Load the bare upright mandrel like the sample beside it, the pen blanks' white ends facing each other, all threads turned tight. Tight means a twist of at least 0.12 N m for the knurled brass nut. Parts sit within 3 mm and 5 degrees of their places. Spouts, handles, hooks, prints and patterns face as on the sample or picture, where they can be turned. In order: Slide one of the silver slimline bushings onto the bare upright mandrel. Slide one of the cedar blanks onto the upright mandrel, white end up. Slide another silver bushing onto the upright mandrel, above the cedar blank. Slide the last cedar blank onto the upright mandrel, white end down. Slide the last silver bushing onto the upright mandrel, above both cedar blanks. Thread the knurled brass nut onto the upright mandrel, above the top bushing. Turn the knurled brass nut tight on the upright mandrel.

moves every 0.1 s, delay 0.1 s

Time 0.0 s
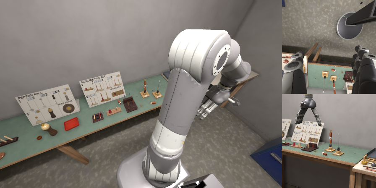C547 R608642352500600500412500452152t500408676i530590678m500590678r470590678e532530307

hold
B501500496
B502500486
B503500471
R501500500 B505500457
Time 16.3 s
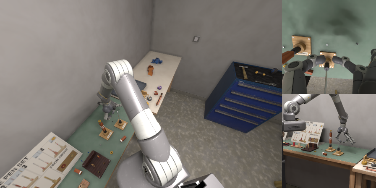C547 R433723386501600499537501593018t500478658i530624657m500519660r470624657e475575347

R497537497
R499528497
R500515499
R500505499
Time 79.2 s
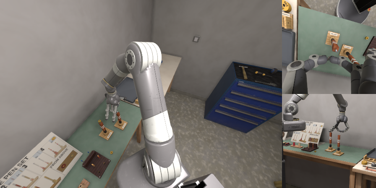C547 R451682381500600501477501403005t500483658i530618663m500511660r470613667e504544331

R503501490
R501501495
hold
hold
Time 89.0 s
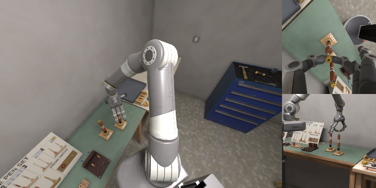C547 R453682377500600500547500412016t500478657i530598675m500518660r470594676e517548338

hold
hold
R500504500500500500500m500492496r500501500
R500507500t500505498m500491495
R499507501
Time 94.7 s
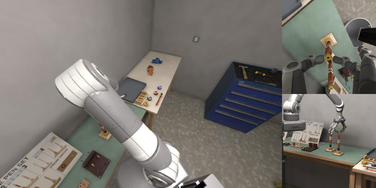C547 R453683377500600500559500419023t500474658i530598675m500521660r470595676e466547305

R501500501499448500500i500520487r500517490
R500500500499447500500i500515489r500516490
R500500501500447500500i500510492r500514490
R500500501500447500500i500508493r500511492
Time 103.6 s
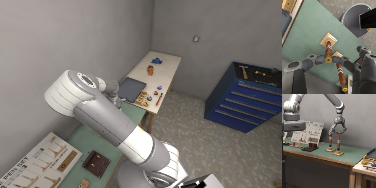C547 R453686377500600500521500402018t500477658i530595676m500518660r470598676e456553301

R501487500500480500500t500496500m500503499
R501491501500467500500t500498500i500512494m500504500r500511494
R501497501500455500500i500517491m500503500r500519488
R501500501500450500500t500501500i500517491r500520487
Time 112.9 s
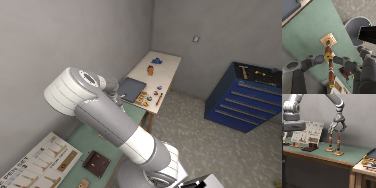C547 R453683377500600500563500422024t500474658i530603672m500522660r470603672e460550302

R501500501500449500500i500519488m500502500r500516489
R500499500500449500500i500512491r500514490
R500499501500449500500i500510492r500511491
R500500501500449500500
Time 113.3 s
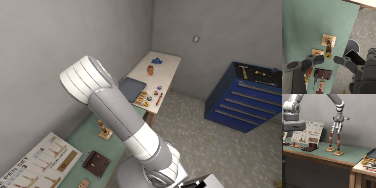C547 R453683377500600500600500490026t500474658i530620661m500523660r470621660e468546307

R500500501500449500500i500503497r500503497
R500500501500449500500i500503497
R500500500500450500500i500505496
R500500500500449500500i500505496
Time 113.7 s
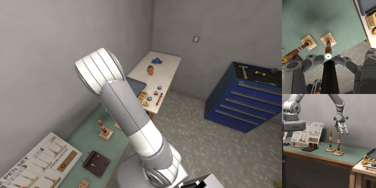C547 R453683377500600500577500564026t500474658i530620662m500523660r470624657e475543312

R500500500500449500500
R500500500499450500500i500504497
R499499500499450500500
R499499500500449500500
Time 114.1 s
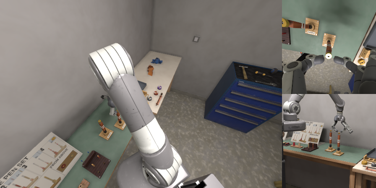C547 R453683377500600500509500600026t500474658i530625657m500523660r470624657e482542316

R500500500500449500500
R500500500500449500500
R499500500499449500500
R500500500499450500500
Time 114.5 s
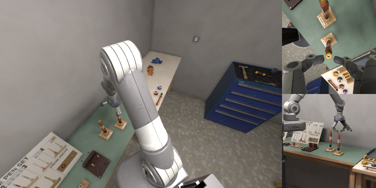C547 R452683377500600500436500576026t500474658i530624658m500523660r470624657e488542320

R500500500500450500500
R500500499500449500500
R500500499500449500500
R500500499500449500500
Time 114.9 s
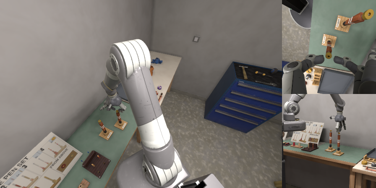C547 R452683377500600500400500508026t500474658i530624658m500523660r470624657e494542324

R500500499500449500500
R501500499499449500500
R501500499499449500500
R501500500500450500500
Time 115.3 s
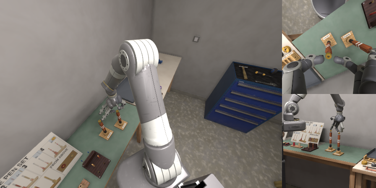C547 R452683377500600500431500428026t500474658i530624658m500523660r470624657e500542328

R500500500500450500500
R500500500500450500500
R501500500500449500500
R501501500500449500500
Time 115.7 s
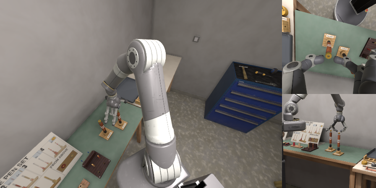C547 R453683377500600500492500400026t500474658i530624658m500523660r470624657e506544332

R501501500500451500500
R501507500500463500500
R500512500500476500500
R499512500500485500500
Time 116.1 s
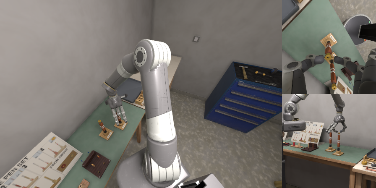C547 R453686377500600500548500413026t500474658i530624658m500523660r470624657e510547336

R500508500500490500500
R501503500500495500500
hold
R500500500
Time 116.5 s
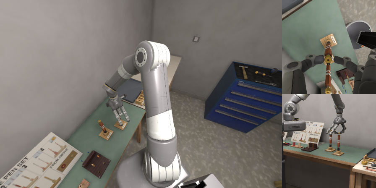C547 R453688377500600500557500418026t500474658i530624658m500523660r470624657e510548338

hold
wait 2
R500500500500503500500t500505500m500495500
R500500500500507500500
R500500500500513500500
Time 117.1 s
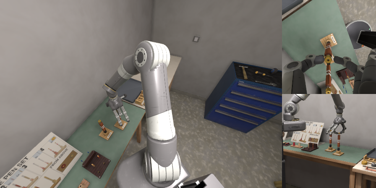C547 R453688377500600500554500416022t500476658i530624658m500522660r470624657e510548338

R500500499500521500500t500498500m500495500
R500500499500535500500t500498500
R500500499500547500500t500501499m500498499r500500501
R499500500500551500500t500505497i500497502m500495497r500496504
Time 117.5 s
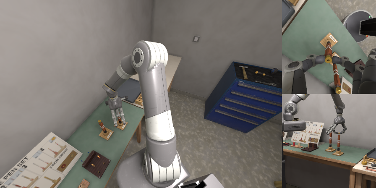C547 R453688377500600500513500401019t500476658i530624658m500517660r470624657e506547335

R499500500500552500500t500508496i500493506m500490494r500493506
R499500500500552500500i500490508r500493506
R499500500500552500500t500508497i500492506m500489495r500492506
R500499501500551500500i500494504m500489495r500492506e483496489
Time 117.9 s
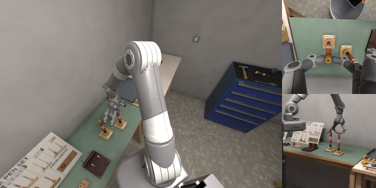C547 R452688377500600500438500422015t500478657i530614666m500516659r470618662e499545331

R500499501500551500500i500497502r500492506
R500500501500552500500r500492505
R500500501500552500500i500502499r500492505
R500499501500552499500r500492505
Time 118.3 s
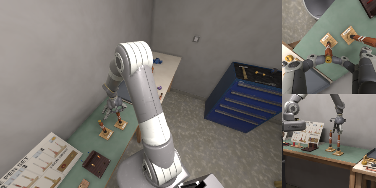C547 R452688377500600500400500490015t500479657i530606672m500517659r470609669e492544327

R500500501500551499500r500492505
R501500501500552500500
R501500501500552500500
R501500501500552500500
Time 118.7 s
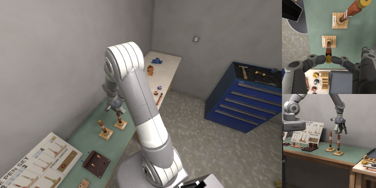C547 R452688377500600500424500565015t500479657i530608670m500517659r470600674e486544323

R501500501500551500500
R501500500500551500500
R501500500500552500500
R501500500500552500500
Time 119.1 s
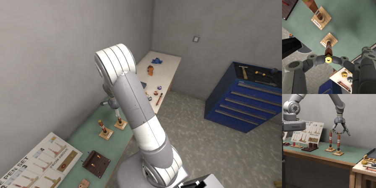C547 R453688377500600500493500600015t500478658i530608670m500517659r470600675e480545319

R500500500500552500500
R498500500500552499500
R500500500500552499500
R499500501500552500500
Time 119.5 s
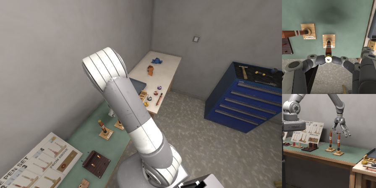C547 R453688377500600500567500574015t500478658i530608670m500516659r470600675e472546314

R500500500500552500500
R501500499500552500500
R501501497500552500500
R501500498500551500500
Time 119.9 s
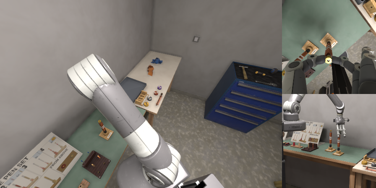C547 R453688377499600500600501504015t500478658i530608670m500517659r470600675e464549308

R501500499500552500500
R501501500500552499500
R500501499500552499500
R499500498500552500500
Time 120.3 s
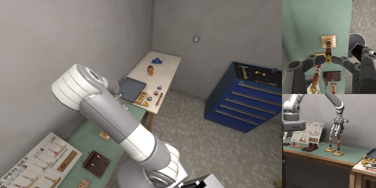C547 R453688377500600500572500431015t500478658i530608670m500516659r470600675e455555302

R499500499500550500500
R500501500500541500500
R502500500500529500500
R501500500500516500500
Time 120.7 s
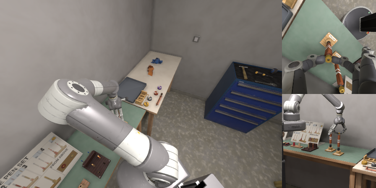C547 R453688377500600500512500401015t500478658i530608670m500516659r470600675e448561297

hold
hold
hold
hold
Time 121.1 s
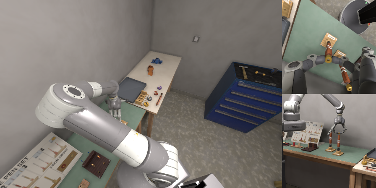C547 R453688377500600500504500400015t500478658i530608670m500516659r470600675e447561297

R501501500
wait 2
R501501499500499500500t500506497m500492496
R501500499500496500500t500502499m500497499
R501498500500492500500t500499500m500501500
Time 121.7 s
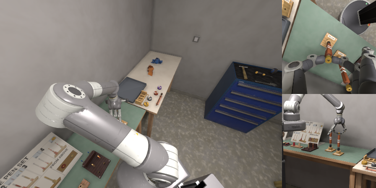C547 R453688377500600500507500400016t500478658i530608670m500517659r470600675e447561297

R501494500500488500500t500498500m500502500
R501489500500484500500t500497500m500503500
R500486500500480500500t500497500m500503500
R500491500500468500500t500498500i500505497m500504500r500507496
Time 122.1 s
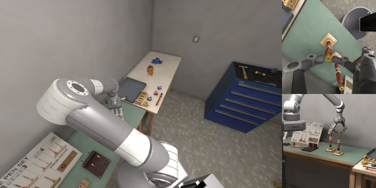C547 R453684377500600500531500405021t500475658i530608670m500519659r470600675e451556297

R501497500500456500500i500508494r500514491
R501500501500451500500i500511491r500519487
R501500501500451500500i500508494m500502501r500517487
R500500500500450500500i500507494r500512490
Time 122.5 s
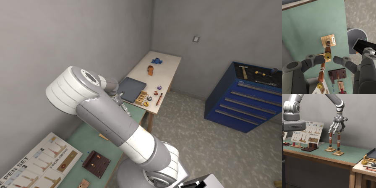C547 R453684377500600500586500448025t500474658i530614666m500522659r470616664e460550302

R500499500500450501500i500506495r500507494
R500499501499451500500t500501500i500505496r500504497
R501500501500451500500r500503498
R500500501500450500500
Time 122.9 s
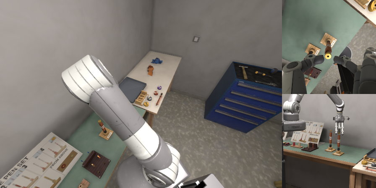C547 R453684377500600500597500523026t500474658i530618663m500523660r470624657e469546308

R500500500500450500500i500505496
R499500501500451500500i500505495
R500500501499451500500
R500499500499450500500i500504496
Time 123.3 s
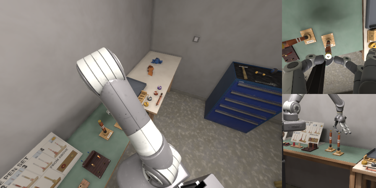C547 R453684377500600500554500584025t500475658i530621660m500523660r470625657e476543313

R500500500500450500500
R499500500500451500500
R499500500500451500500
R499500500500451500500
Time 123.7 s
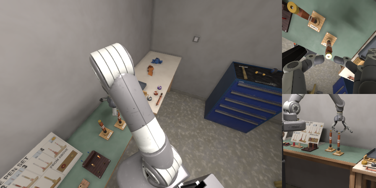C547 R453684377500600500480500598025t500475658i530621660m500523660r470625657e482542317

R500500499499450500500i500505496
R500499499499451500500
R500500500500451500500
R500500500500450500500i500501499
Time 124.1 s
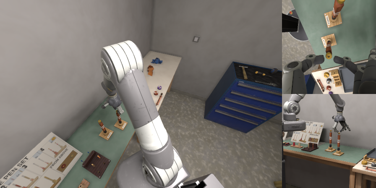C547 R452684377500600500418500557025t500475658i530625657m500523660r470625657e488542321

R500500499500450500500
R500500499500451500500
R500501499499453500500
R500507499499463500500
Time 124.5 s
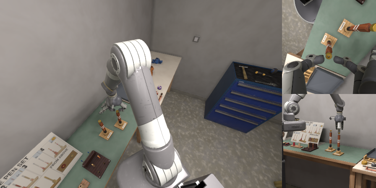C547 R452684377500600500401500484025t500475658i530625657m500523660r470625657e494542325

R500513500500476500500
R500512500500485500500
R500508500500490500500
hold
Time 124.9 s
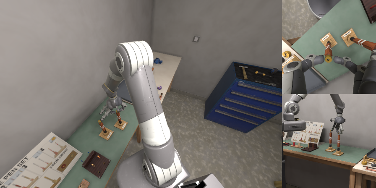C547 R452688377500600500410500457025t500475658i530627655m500523660r470625657e495544329

Ri500498502
hold
Ri500497503
Rt500504500i500496503m500496500
R500501500501503499500t500505500i500497503m500495500
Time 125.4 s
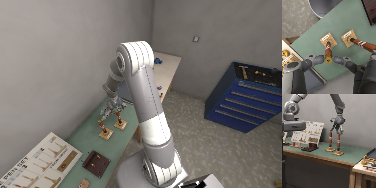C547 R452688377500600499410499457024t500475658i530628654m500523660r470625657e495544329

R500501500501507499500m500495500
R500501501501514499500t500499500i500497503m500495500
R499501501500522499500t500499500m500498499e488500493
R499501501500534499500t500502498i500495505m500493496r500497503
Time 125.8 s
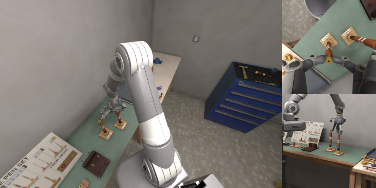C547 R452689377499600499403499476018t500477658i530625657m500519661r470625657e493544328

R500500501501544499500t500506497i500493506m500490494r500493506
R501499501501548499500t500507496i500490508m500489494r500493506
R501499500500549500500t500508497m500488495r500492506
R501500500500549500500i500492506r500492506
